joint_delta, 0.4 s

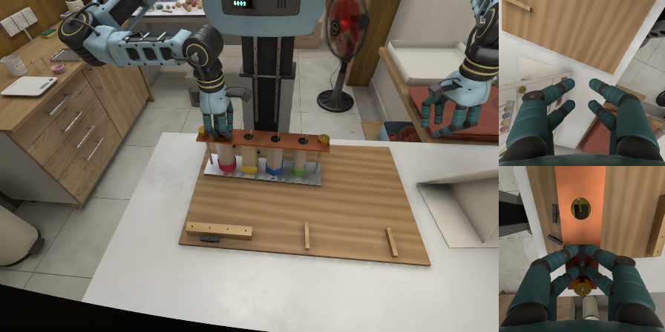R joints 62 38 -81 126 67 -93 84, 333 -74 163, 0 4 -100, 100 0 0, 6, tips 19 -11 131, 19 11 131, -19 12 131, -19 -11 131. L joints 109 113 -115 126 -100 89 -141, 298 450 200, 0 0 -100, -91 -42 0, 19, tips 19 18 131, 19 -18 131, -19 -18 131, -19 18 131. Torso joints 785. Base. Camera 816 97 608, -63 -14 -76, -16 99 -4

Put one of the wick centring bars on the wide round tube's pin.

R500500501501501500500513t500493500i500508500m500507500r500493500 L500500500500500500500499i500499500m500500500r500500500 B500500500
